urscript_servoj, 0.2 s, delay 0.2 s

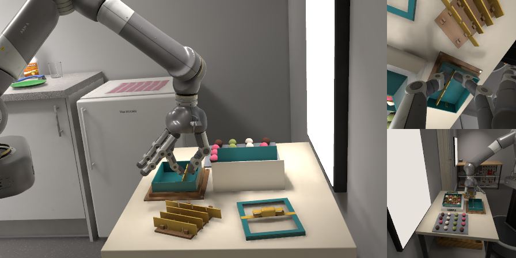R joints -31 42 -51 107 20 67 130, 554 -72 86, -10 1 -100, -99 12 10, 7, tips 0 -16 176, 30 121 161, 0 14 178, -30 121 161. Torso joints 684. Base. Camera 167 -1112 515, 36 89 -28, 91 -40 -9
servoj([-0.5441, 0.7357, -0.8975, 1.8632, 0.3453, 1.1642, 2.2749])
rq_move(243)
set_thumb([0.000, -0.016, 0.176])
set_index([0.030, 0.121, 0.161])
set_middle([0.000, 0.014, 0.178])
set_ring([-0.030, 0.121, 0.161])
set_torso([0.684])
set_base([0.000, 0.000, 0.0000])

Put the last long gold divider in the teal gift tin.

servoj([-0.3779, 0.6617, -0.8022, 1.9068, 0.2543, 1.0405, 1.8220])
set_index([0.030, 0.126, 0.157])
set_ring([-0.030, 0.126, 0.156])
set_base([0.000, 0.000, -0.0003])
